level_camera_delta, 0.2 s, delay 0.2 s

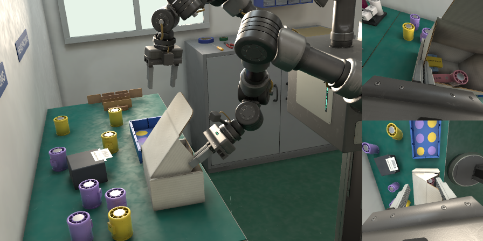R -90 390 1248, -15 99 6, 91 11 41, 67. L -5 563 1030, -81 56 -18, -23 -2 97, 2. Base. Camera 697, -3 39 92, 100 7 0

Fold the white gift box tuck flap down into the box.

R484499439490524487500 L500500500501500500501 B500500500
